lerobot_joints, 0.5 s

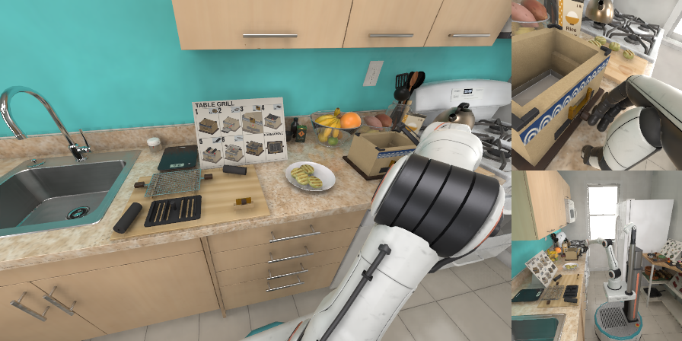R joints 62 16 87 -8 42 17, 440 -599 44, 34 5 -94, 10 -99 -1, 35, tips 21 38 177, 33 94 178, 9 95 178, -14 57 93, -30 56 84. Torso joints 332. Base. Camera 25 129 506, 78 -23 -58, -29 -96 0
{"j1.pos": 61.6, "j2.pos": 16.2, "j3.pos": 87.1, "j4.pos": -8.2, "j5.pos": 41.8, "j6.pos": 16.9, "grip.pos": 26, "thumb_x.pos": 21.4, "thumb_y.pos": 37.8, "thumb_z.pos": 176.6, "index_x.pos": 33.0, "index_y.pos": 93.9, "index_z.pos": 178.3, "middle_x.pos": 8.6, "middle_y.pos": 95.0, "middle_z.pos": 178.2, "ring_x.pos": -13.8, "ring_y.pos": 56.8, "ring_z.pos": 93.5, "little_x.pos": -30.0, "little_y.pos": 55.8, "little_z.pos": 84.2, "t1.pos": 332.3, "forward.pos": 0.0, "left.pos": 0.0, "turn_left.pos": 0.0}

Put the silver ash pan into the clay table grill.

{"j1.pos": 62.9, "j2.pos": 14.0, "j3.pos": 88.3, "j4.pos": -7.5, "j5.pos": 42.7, "j6.pos": 14.9, "grip.pos": 26, "thumb_x.pos": 21.5, "thumb_y.pos": 37.8, "thumb_z.pos": 176.6, "index_x.pos": 34.6, "index_y.pos": 95.8, "index_z.pos": 178.4, "middle_x.pos": 8.6, "middle_y.pos": 94.6, "middle_z.pos": 178.2, "ring_x.pos": -13.8, "ring_y.pos": 56.7, "ring_z.pos": 93.4, "little_x.pos": -29.5, "little_y.pos": 55.8, "little_z.pos": 84.2, "t1.pos": 332.3, "forward.pos": 0.1, "left.pos": 0.1, "turn_left.pos": 0.0}
